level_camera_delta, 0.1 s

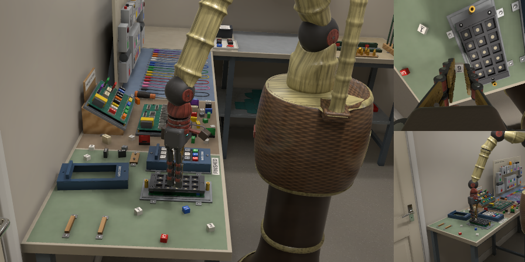R -26 705 1097, 0 100 -1, 34 1 94, 17. Base. Camera 797, 2 44 90, 100 -5 0

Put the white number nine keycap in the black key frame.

R502501553501478500490 B500500500
